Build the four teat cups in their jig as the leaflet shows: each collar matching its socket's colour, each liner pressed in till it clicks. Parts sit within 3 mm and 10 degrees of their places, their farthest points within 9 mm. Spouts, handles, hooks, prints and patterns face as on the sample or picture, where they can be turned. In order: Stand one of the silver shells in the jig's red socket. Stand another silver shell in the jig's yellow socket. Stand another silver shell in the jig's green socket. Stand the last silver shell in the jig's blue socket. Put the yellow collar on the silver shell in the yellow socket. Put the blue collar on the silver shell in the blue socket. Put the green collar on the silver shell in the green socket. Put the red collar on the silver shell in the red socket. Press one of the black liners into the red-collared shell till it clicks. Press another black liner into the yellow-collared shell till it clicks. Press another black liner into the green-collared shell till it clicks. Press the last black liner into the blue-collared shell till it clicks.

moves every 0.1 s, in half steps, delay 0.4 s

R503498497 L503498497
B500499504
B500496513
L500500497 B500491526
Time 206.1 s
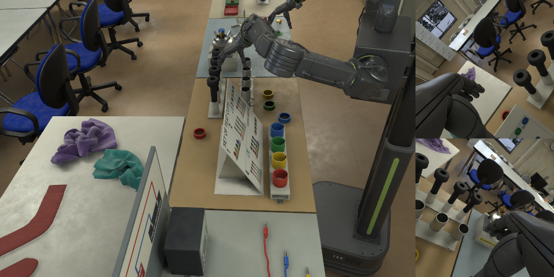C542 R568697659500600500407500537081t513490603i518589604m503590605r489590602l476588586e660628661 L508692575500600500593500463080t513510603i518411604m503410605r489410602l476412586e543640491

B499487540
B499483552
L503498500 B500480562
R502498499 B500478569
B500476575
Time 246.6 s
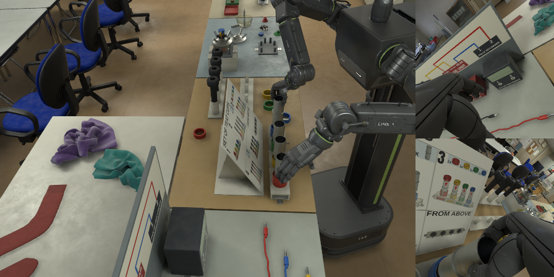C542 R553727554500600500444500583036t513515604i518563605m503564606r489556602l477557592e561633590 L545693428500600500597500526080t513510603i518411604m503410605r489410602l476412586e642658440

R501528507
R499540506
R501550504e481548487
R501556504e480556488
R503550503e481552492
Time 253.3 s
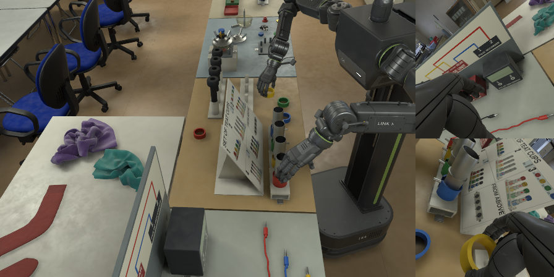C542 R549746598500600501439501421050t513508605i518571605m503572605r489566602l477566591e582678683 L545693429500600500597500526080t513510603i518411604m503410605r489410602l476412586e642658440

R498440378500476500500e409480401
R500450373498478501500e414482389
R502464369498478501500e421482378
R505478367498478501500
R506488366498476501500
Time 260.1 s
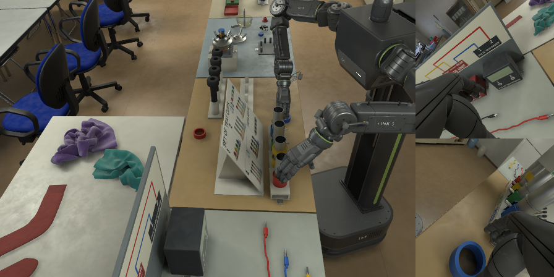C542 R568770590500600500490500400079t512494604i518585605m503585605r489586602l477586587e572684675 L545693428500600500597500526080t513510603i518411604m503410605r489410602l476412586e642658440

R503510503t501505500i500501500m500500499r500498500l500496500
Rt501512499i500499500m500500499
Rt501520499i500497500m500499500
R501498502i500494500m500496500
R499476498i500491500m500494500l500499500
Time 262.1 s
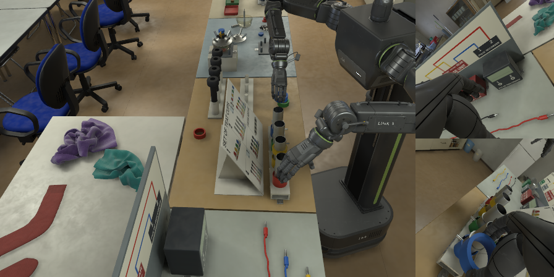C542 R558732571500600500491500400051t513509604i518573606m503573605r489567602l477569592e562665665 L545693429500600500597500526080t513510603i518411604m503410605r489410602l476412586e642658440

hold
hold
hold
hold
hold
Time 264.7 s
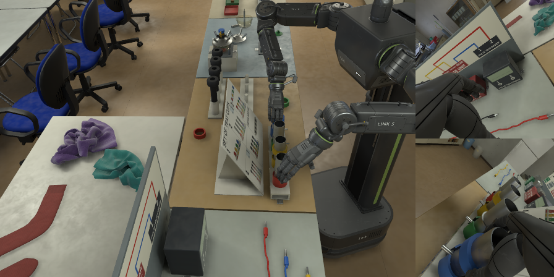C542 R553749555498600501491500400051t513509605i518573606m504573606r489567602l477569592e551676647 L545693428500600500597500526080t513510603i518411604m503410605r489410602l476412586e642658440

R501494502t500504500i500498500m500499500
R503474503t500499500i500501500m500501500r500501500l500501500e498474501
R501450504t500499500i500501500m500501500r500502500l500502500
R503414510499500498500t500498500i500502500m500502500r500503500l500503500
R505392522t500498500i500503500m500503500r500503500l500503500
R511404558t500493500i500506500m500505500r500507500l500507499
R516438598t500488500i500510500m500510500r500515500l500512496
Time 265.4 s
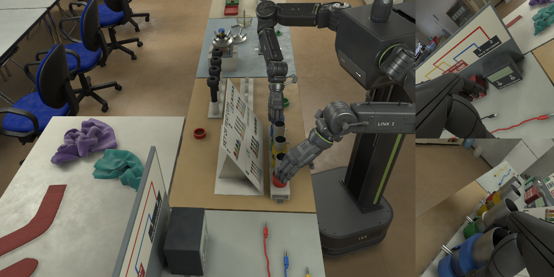C542 R553748555498600500491500400053t513508605i518573606m504574606r489567602l477569592e551675647 L545693428500600500597500526080t513510603i518411604m503410605r489410602l476412586e642658440

R521486627t500487499m500510500l500512495
R525522637500502497500i500506499r500510500e594520622
R526554633i500501499r500505500l500503499
R529576624
R531590617e604554583
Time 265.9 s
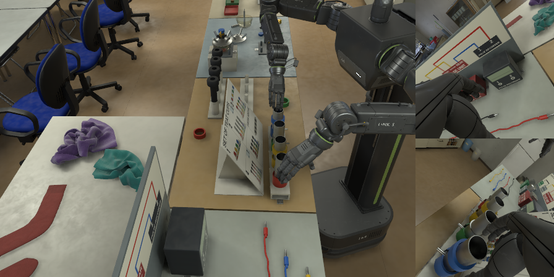C542 R554731562498600500491500400068t513500605i518581606m504580606r489576603l476578590e556664657 L545693428500600500597500526080t513510603i518411604m503410605r489410602l476412586e642658440

R536594613l500501500e604550570
R540596612502500499500i500504499e601538560
R541596611e592522546
R541596611
R540592606
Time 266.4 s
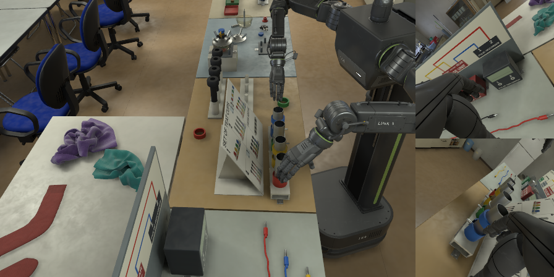C542 R559741588499600499490499400080t513492604i518583606m504587606r489587603l476585587e576671679 L545693429500600500597500526080t513510603i518411604m503410605r489410602l476412586e642658440

R536580595
R529564577
R519542549
hold
R505506509
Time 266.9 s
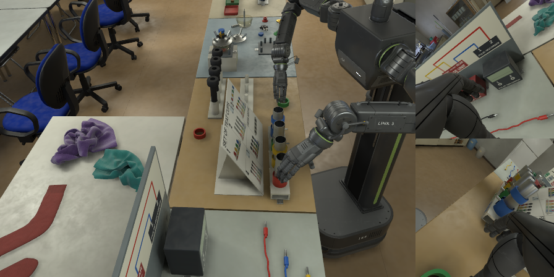C542 R567761611500600499490499400081t513492604i518587605m504587606r489587603l477585587e595676689 L545693429500600500597500526080t513510603i518411604m503410605r489410602l476412586e642658440

hold
hold
hold
R500518500t500508500i500495500m500495499r501496500l500495502
R502536499t500513500i500490500m500490499r501490500l500490504
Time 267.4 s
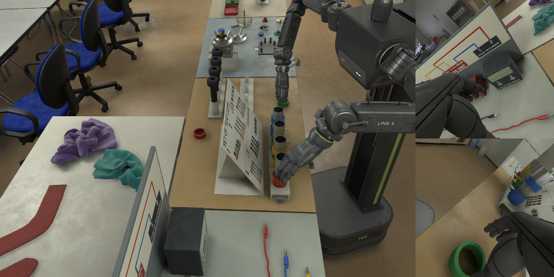C542 R571769621500600500490500400081t513492604i518587605m504587606r489587603l477585587e600676691 L545693429500600500597500526080t513510603i518411604m503410605r489410602l476412586e642658440

R502546499500500497500t500513500i500489500m500488500r500489500l500489504
R502542499t500512500i500489500m500487500r500490499l500488501
R502530499t500513500i500488500m500488500r500489500l500490500
R501518502t500512500i500489500m500488500r500488500e489510493
R501510502t500504500i499501500m500501500r500495500l500503499e499508498
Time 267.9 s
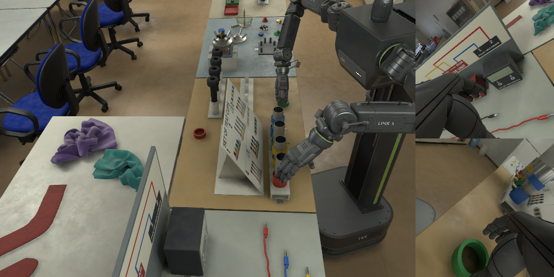C542 R571773620500600500490500400065t513502604i518579605m504580605r490580603l477576591e598677690 L545693429500600500597500526080t513510603i518411604m503410605r489410602l476412586e642658440

Rt500511500i499499500m500501500
Rt501517499i499496500m500499500
R500498500i500493500m500496500
R499478496t501515498i500491499m500493499r500499500
R499452486
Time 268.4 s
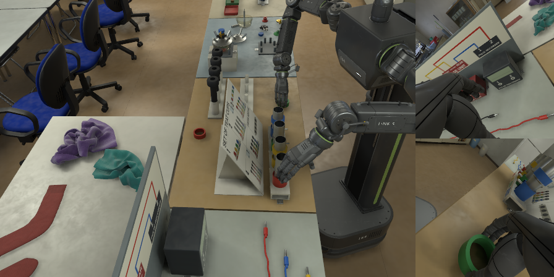C542 R571778620501600500490500400052t513508605i518572606m504572605r490567602l477568592e593680688 L545693428500600500597500526080t513510603i518411604m503410605r489410602l476412586e642658440

R492426465t500514498
R486410442
R477406421
R472406409
R470410403
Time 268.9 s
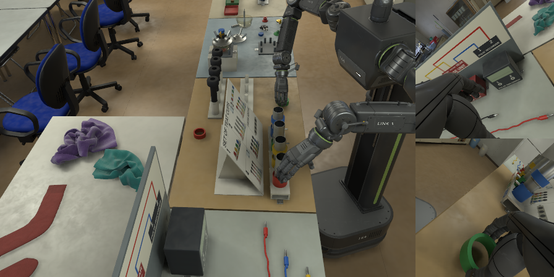C542 R571774619501600500490500400050t513509605i518572605m503572605r489567602l477569592e595679689 L545693429500600500597500526080t513510603i518411604m503410605r489410602l476412586e642658440

R470412400
R470414400498500501500
R472416399e413494447
R475416399
R477414400
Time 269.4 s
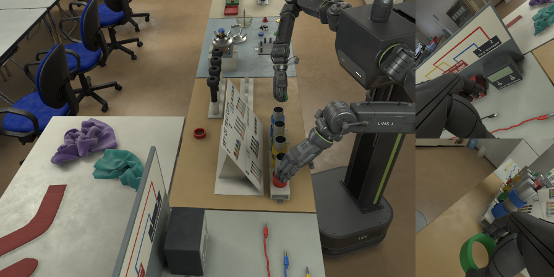C542 R565755603501600501490501400050t513509605i518572605m503572605r489567602l477569592e591678688 L545693429500600500597500526080t513510603i518411604m503410605r489410602l476412586e642658440

R480416397
R484424392
R486438385
R485454378
R484472373e420490374
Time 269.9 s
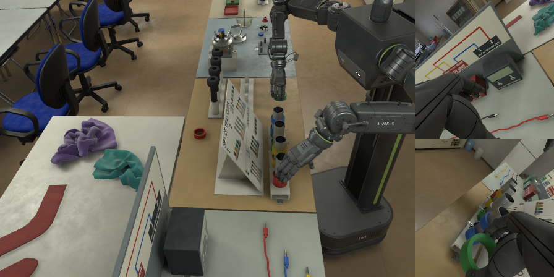C542 R559738582501600500490500400050t513509605i518572605m503572605r489567602l477569592e574677677 L545693429500600500597500526080t513510603i518411604m503410605r489410602l476412586e642658440

R482488370
R483500369
R483510372
R485518391
R489522414
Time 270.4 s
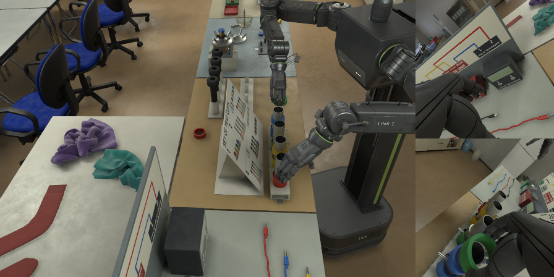C542 R555727557501600501490501400050t513509605i518572605m503572605r489567602l477569592e556674657 L545693428500600500597500526080t513510603i518411604m503410605r489410602l476412586e642658440

R494518448
hold
hold
hold
R500500503
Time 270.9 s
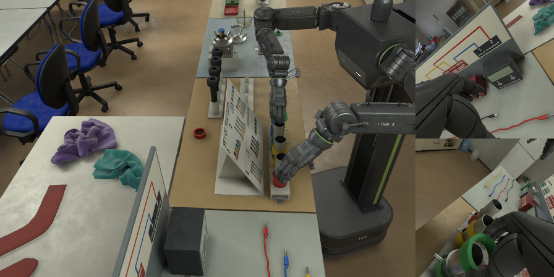C542 R552730534501600501490501400050t513509605i518572605m503572605r489567602l477569592e547676632 L545693428500600500597500526080t513510603i518411604m503410605r489410602l476412586e642658440

hold
R501504504
R501512507501500502500
R502526509503500503500e500506497
R502542506e501516494
R503558503e501524492
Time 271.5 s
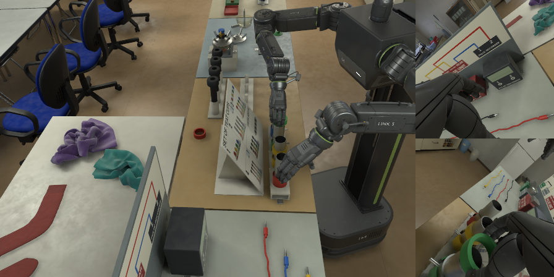C542 R551731532500600500490500400050t513509605i518572605m503572605r489567602l477569592e546677629 L545693428500600500597500526080t513510603i518411604m503410605r489410602l476412586e642658440

R503572503e504540492
R500572503
R501562504500500500500
R501546504
R503528503
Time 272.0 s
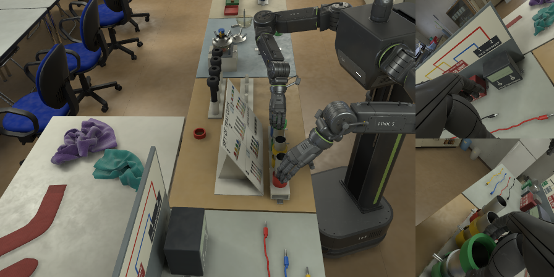C542 R551737533499600501490501401050t513509605i518572605m503572605r489567602l477569592e546679629 L545693428500600500597500526080t513510603i518411604m503410605r489410602l476412586e642658440

R501516502
hold
hold
hold
hold
